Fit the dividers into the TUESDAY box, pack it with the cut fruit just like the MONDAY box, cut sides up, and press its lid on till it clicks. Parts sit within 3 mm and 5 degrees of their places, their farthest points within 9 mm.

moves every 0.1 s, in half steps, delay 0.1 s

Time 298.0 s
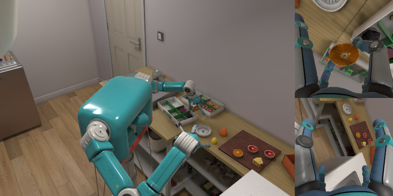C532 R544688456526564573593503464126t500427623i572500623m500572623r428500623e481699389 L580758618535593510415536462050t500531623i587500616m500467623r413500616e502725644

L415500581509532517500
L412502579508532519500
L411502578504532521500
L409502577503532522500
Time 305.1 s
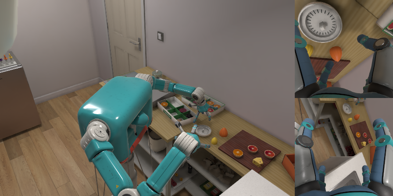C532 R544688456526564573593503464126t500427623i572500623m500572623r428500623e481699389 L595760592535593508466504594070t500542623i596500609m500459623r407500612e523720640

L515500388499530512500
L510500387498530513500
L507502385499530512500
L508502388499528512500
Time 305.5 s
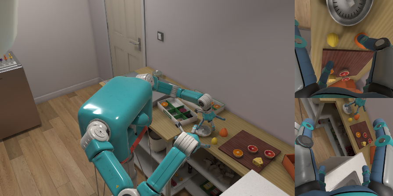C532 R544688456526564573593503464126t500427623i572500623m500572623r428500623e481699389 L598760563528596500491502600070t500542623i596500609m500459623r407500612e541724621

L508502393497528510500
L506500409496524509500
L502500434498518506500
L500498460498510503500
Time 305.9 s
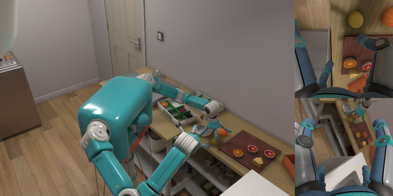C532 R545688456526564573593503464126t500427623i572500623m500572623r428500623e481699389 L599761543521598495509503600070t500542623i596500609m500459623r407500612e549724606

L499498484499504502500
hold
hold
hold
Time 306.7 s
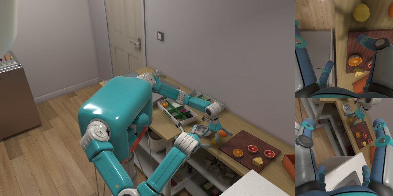C532 R544688456526564573593503464126t500427623i572500623m500572623r428500623e481699389 L599761541520598494511504599070t500542623i596500609m500459623r407500612e550724604

hold
hold
hold
R499496502 L498498503 B504500499
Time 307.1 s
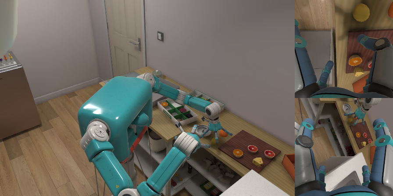C532 R544688456526564573593503464126t500427623i572500623m500572623r428500623e481699389 L599761541520598494511504599070t500542623i596500609m500459623r407500612e550724605

B516500499
B531500500
B543500500
B550500500
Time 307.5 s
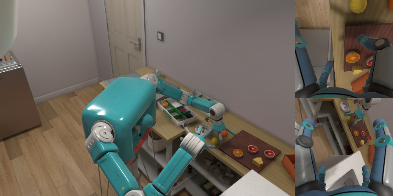C532 R556688452526564573593503464126t500427623i572500623m500572623r428500623e492698384 L610761537520598494511504599070t500542623i596500609m500459623r407500612e561724600

B552500500
B548500500
B539500500
B525500500
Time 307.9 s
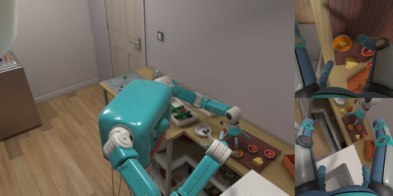C532 R573688444526564573593503464126t500427623i572500623m500572623r428500623e507698378 L628761530520598494511504599070t500542623i596500609m500459623r407500612e576724594

hold
hold
hold
L503498500
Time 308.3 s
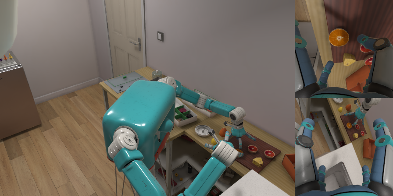C532 R576687443526564573593503464126t500427623i572500623m500572623r428500623e513698376 L630761528520598494511504599070t500542623i596500609m500459623r407500612e581724591

hold
hold
hold
L500510497503500510500
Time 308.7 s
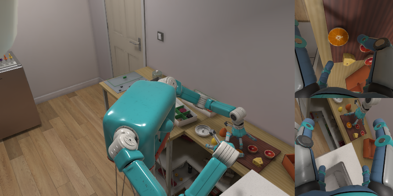C532 R577688443526564573593503464126t500427623i572500623m500572623r428500623e513698376 L631761528520598494511504599070t500542623i596500609m500459623r407500612e582724591

L504524491505500519500
L507534488508500526500
L506536489508500529500
L502538491506500525500
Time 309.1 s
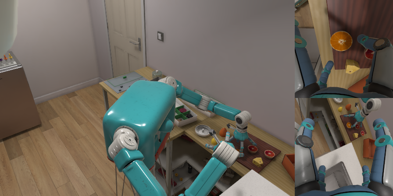C532 R577688443526564573593503464126t500427623i572500623m500572623r428500623e513698376 L632767526505600499511501599070t500542623i596500609m500459623r407500612e584724586

L500538493505498519500
L500536497
L497530500500500503500
L495526504
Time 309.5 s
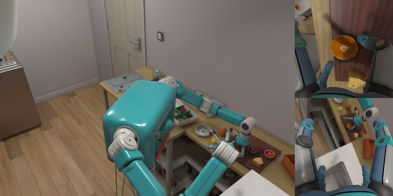C532 R577688443526564573593503464126t500427623i572500623m500572623r428500623e513698376 L632776525493600502510499599070t500542623i596500609m500459623r407500612e586724578

L496520502
L497510500
hold
L499498502
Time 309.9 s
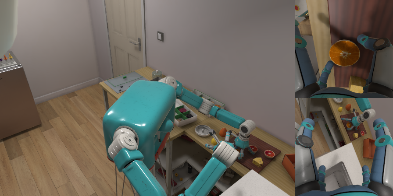C532 R577688443526564573593503464126t500427623i572500623m500572623r428500623e513698376 L632780525493600502510499599070t500542623i596500609m500459623r407500612e585725577

Lt500496500m500504500
Lt500495500m500505500
Lt500495500m500505500
Lt500494500m500505500
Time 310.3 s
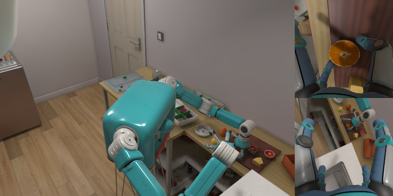C532 R577688443526564573593503464126t500427623i572500623m500572623r428500623e513698376 L632780525493600502510499599062t500537624i596500609m500462623r407500612e585725577

Lt500494500m500505500
Lt500494500m500506500
Lt500494500m500506500
Lt500497499m500504499
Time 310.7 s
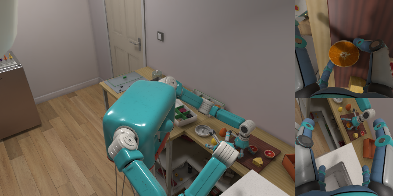C532 R577688443526564573593503464126t500427623i572500623m500572623r428500623e513698376 L632780525493600502510499599053t500532624i596500609m500466624r407500612e585725577

Lt500496498i498500502m500506498r498500499
Lt500494498i497500503m500508498r500500499
Li496500503r501500501
Li497500503r503500502
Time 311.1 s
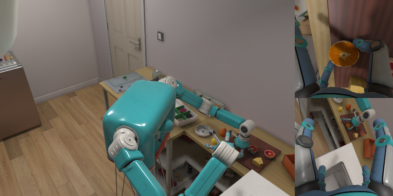C532 R577688443526564573593503464126t500427623i572500623m500572623r428500623e513698376 L632780525493600502510499599051t500531623i594500611m500467623r408500612e585725577

Lt500495499i498500502r505500504
Li496500503r503500502
Li498500501r503500502
L498496499
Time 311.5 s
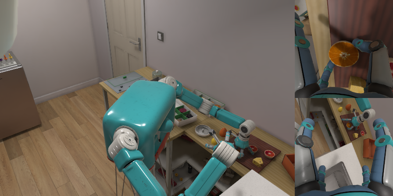C532 R577688443526564573593503464126t500427623i572500623m500572623r428500623e513698376 L632780525493600502510499599050t500531623i590500614m500467623r411500615e585725577

L500496497
hold
hold
L499496502
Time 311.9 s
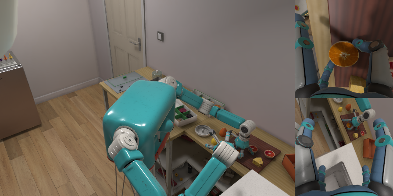C532 R577688443526564573593503464126t500427623i572500623m500572623r428500623e513698376 L632780525493600502510499599050t500531623i586500617m500467623r412500615e585725577

hold
L499484502
L499462502
L499440502
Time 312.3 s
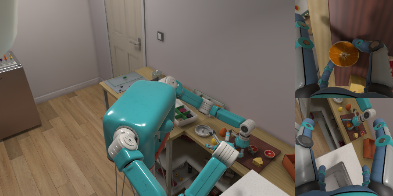C532 R577688443526564573593503464126t500427623i572500623m500572623r428500623e513698376 L632778525493600502510499599050t500531623i586500617m500467623r412500615e585725577

L499428502500498500500
L498428519502490494500e515466534
L495434549504474488500e514452568
L493450578505460484500e501452591
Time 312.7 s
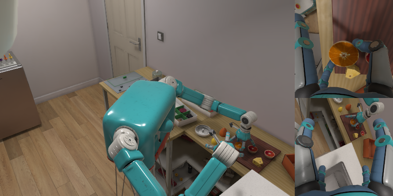C532 R577688443526564573593503464126t500427623i572500623m500572623r428500623e513698376 L632763528496600503505497600050t500531623i586500617m500467623r412500615e588720581

L491474594505452481500e480470595
L492490600504448478500
L493492602503448477500
L493492602501448476500
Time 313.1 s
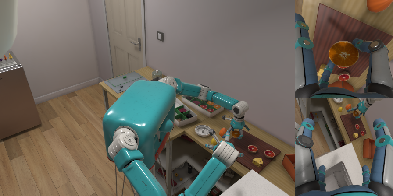C532 R577688443526564573593503464126t500427623i572500623m500572623r428500623e513698376 L631759548508599507468497595050t500531623i586500617m500467623r412500615e584713601

L493492602499448474500
L490492603497448475500
L485492602494448475500
L478492601491446476500
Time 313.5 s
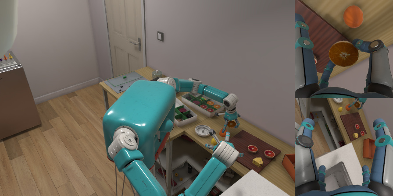C532 R577688443526564573593503464126t500427623i572500623m500572623r428500623e513698376 L630758574524596511430509571050t500531623i586500617m500467623r412500615e568710623

L471494598490446477500e416490567
L459494597486446479500e408498558
L449496597483446482500e396500554
L440498595482444484500e391496548
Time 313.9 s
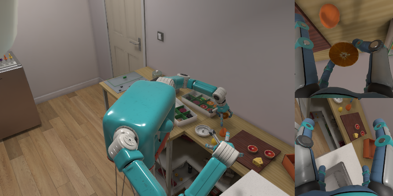C532 R577688443526564573593503464126t500427623i572500623m500572623r428500623e513698376 L622757596533593513410527535050t500531623i586500617m500467623r412500615e549708636

L429500590478444486500e384500537
L420500585477444490500e378510525
L413500582476446495500
L406502577476448499500
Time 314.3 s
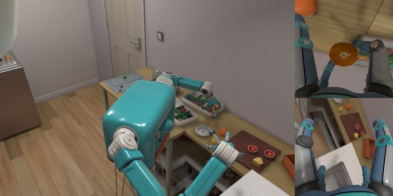C532 R576688443526564573593503464126t500427623i572500623m500572623r428500623e513698376 L608757613535593512407536495050t500531623i586500617m500467623r412500615e529709641

L401502571476450502500
L399502564478450503500
L397502560478452506500
L395502556478454509500
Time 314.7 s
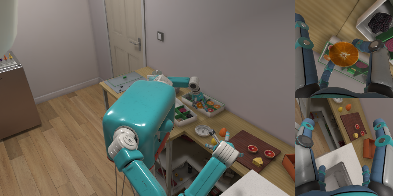C532 R576688443526564573593503464126t500427623i572500623m500572623r428500623e513698376 L586758628530595507416530455050t500531623i586500617m500467623r412500615e503711640

L393502554480454510500e410514459
L393502554482454511500e422538443
L394502553482454511500e432534444
L394502553483454512500e439508458
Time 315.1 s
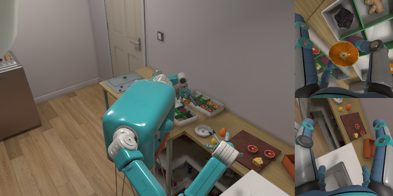C532 R576688443526564573593503464126t500427623i572500623m500572623r428500623e513698376 L563759640522598501436515425050t500531623i586500617m500467623r412500615e483715631

L393502554485454513500
L398506551485456513500e456494469
L406514547488458513500e467502470
L429526537492468511500
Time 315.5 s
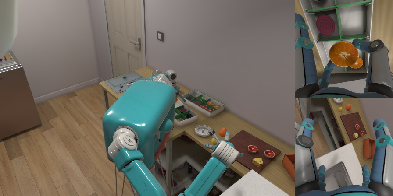C532 R576688443526564573593503464126t500427623i572500623m500572623r428500623e513698376 L538761652512599494467498405050t500531623i586500617m500467623r412500615e470715621

L461534521496484505500
L487528508499494502500
L497512500
hold
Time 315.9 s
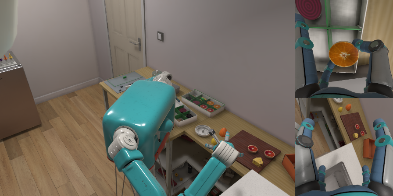C532 R576688443526564573593503464126t500427623i572500623m500572623r428500623e513698376 L533767655510599493475495403050t500531623i586500617m500467623r412500615e468716619

hold
hold
hold
L503498500
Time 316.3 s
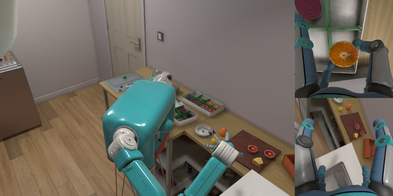C532 R576688443526564573593503464126t500427623i572500623m500572623r428500623e513698376 L533767655510599493475495403050t500531623i586500617m500467623r412500615e468717619

hold
hold
hold
L500516500495502496500
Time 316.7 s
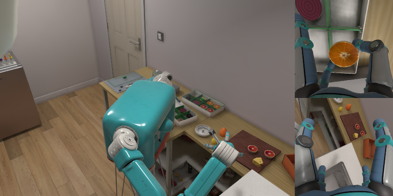C532 R576688443526564573593503464126t500427623i572500623m500572623r428500623e513698376 L533767655510599493475496403050t500531623i586500616m500467623r412500615e469717619

L498532499492504494500
L498542499492504497500
L500544500497502498500
L500542500498500499500
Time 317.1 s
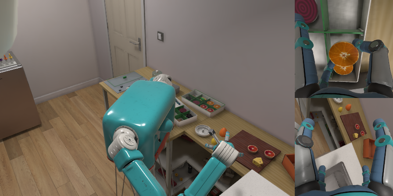C532 R576688443526564573593503464126t500427623i572500623m500572623r428500623e513698376 L533776655512598488473492404050t500531623i586500616m500467623r412500615e470720618

L500536500
L498528499
L500520500
hold
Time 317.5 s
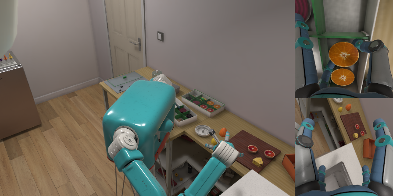C532 R576688443526564573593503464126t500427623i572500623m500572623r428500623e513698376 L533782654513598488473491404050t500531623i587500616m500467623r412500615e471723616

hold
hold
L497498500t500498499i502500499m500504499
Lt500499500i501500500m500501500
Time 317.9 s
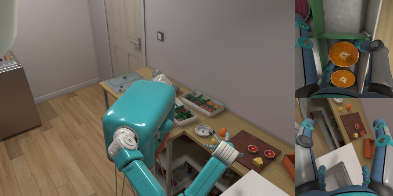C532 R576688443526564573593503464126t500427623i572500623m500572623r428500623e513698376 L533783654513598488473492404050t500531623i587500616m500467623r412500615e471723616

Lt500502500m500498500
L500498500t500503500m500497500
Lt500503500m500497500
hold
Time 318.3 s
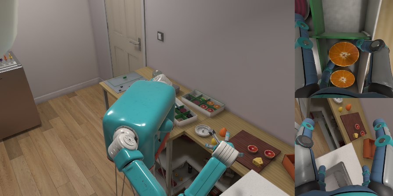C532 R576688443526564573593503464126t500427623i572500623m500572623r428500623e513698376 L533783655513598488473492404056t500534623i586500617m500465624r412500615e471723616

Lt500502500r499500500
hold
L500496500m500498500
L500492500r500500499
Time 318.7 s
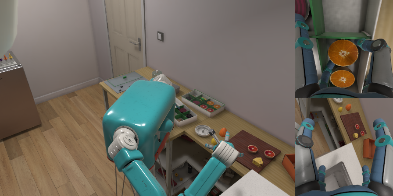C532 R576688443526564573593503464126t500427623i572500623m500572623r428500623e513698376 L533783654513598488473492404058t500535623i586500617m500464624r411500615e471723616

L500486500r501500500
L500478500
L500466500r501500501
L500452500m500501500r501500501
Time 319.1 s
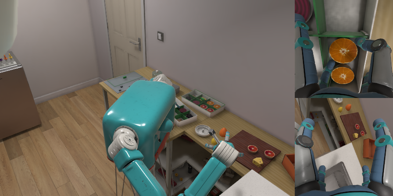C532 R576688443526564573593503464126t500427623i572500623m500572623r428500623e513698376 L533778654513598488473492404059t500536623i586500617m500463623r415500618e470721617

L504440498t500506500i506500496m500495500r494500495
L514430495501502498500i507500494r493500495
L541440483505506496500i507500495r493500495
L575464467510510493500i506500495
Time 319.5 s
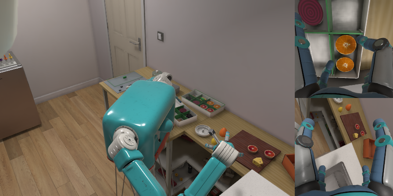C532 R576688443526564573593503464126t500427623i572500623m500572623r428500623e513698376 L537765653514599490471494405069t500541623i591500613m500459624r411500615e470717620

L602484455516514489500i505500496r497500497
L612492452518516489500r497500497
L611492454517516491500i502500498r497500497e567534521
L609492452517514491500r497500497
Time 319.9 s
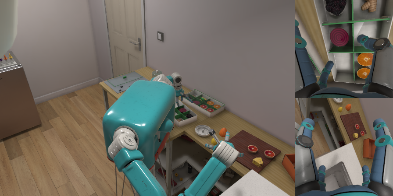C532 R576688443526564573593503464126t500427623i572500623m500572623r428500623e513698376 L558763644519598499462506408070t500541623i596500609m500458623r410500614e478721624

L609492452517514491500r496500497
L609492452517514491500i502500498
L609492450517516491500i503500497
L607492446518516493500r497500497
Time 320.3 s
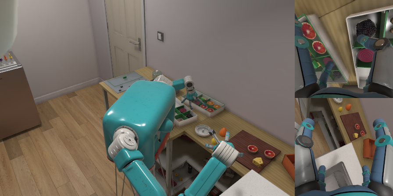C532 R576688443526564573593503464126t500427623i572500623m500572623r428500623e513698376 L582762634526596509453520414070t500541623i594500611m500458623r407500612e496727628

L602492439516516495500i502500498r497500497
L598492434514516495500r497500497
L592494429511518496500
L585494421510520497500
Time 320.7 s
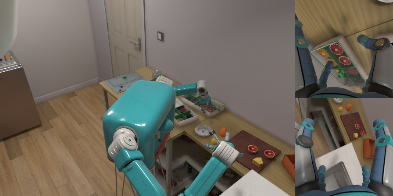C532 R576688443526564573593503464126t500427623i572500623m500572623r428500623e513698376 L607760618532593516442533425070t500541623i593500611m500458623r407500611e523730629

L577496413507520498500i502500498
L570496405506520499500
L559498399502522501500
L550498395498522503500i502500498
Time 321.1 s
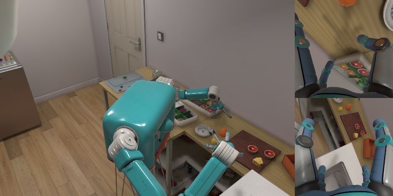C532 R577688443526564573593503464126t500427623i572500623m500572623r428500623e513698376 L621760600534593516433536435070t500541623i593500612m500458623r407500611e539731625

L536500389495522504500
L527502385492522504500i502500498
L523504384492522504500i502500498
L520504385492522504500i502500498
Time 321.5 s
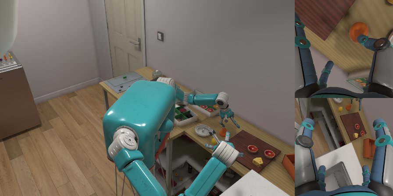C532 R577688443526564573593503464126t500427623i572500623m500572623r428500623e513698376 L629761575534594506422532446070t500541623i591500613m500458623r407500611e554734614

L519502386490522503500
L518502391490522503500
L514500405490518503500i504500497
L509500432493514502500
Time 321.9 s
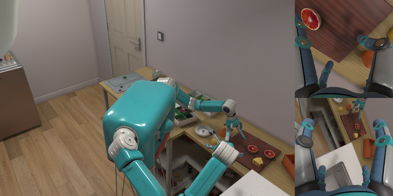C532 R577688443526564573593503464126t500427623i572500623m500572623r428500623e513698376 L633761548531595494413526459070t500541623i590500614m500458623r407500611e567737597

L506500459496508499500
L502498484i503500497
Li503500497
Li503500497
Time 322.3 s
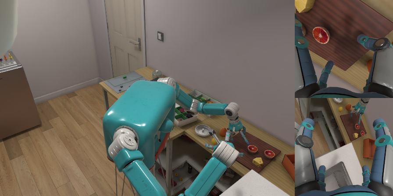C532 R577688443526564573593503464126t500427623i572500623m500572623r428500623e513698376 L634762542531595491411526462070t500541623i593500611m500458623r407500611e568737594

hold
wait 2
L496498502
hold
hold
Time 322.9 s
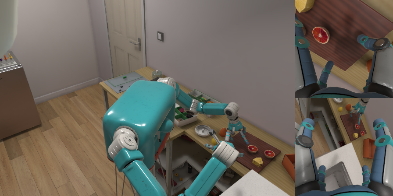C532 R577688443526564573593503464126t500427623i572500623m500572623r428500623e513698376 L634762542531595491411526462070t500541623i593500611m500458623r407500611e568737594

hold
B505500500
B517500500
B531500500
B540500500
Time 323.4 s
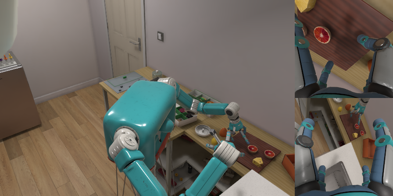C532 R580687442526564573593503464126t500427623i572500623m500572623r428500623e520698373 L637761541532594491411526462070t500541623i593500611m500458623r407500611e575737592

B540500500
B531500499
B516500499
hold
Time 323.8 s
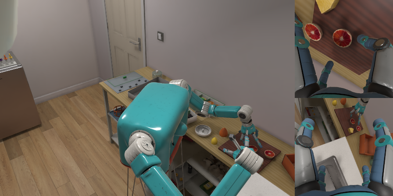C532 R596688435525564573593504464126t500427623i572500623m500572623r428500623e531698368 L653762534531595491411525462070t500541623i593500611m500458623r407500611e586737587

hold
hold
hold
hold
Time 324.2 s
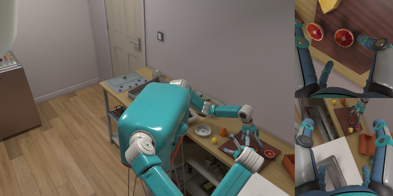C532 R595688435526564573593503464126t500427623i572500623m500572623r428500623e531698368 L652762535531595491411526462070t500541623i593500611m500458623r407500611e587737587

hold
hold
hold
hold
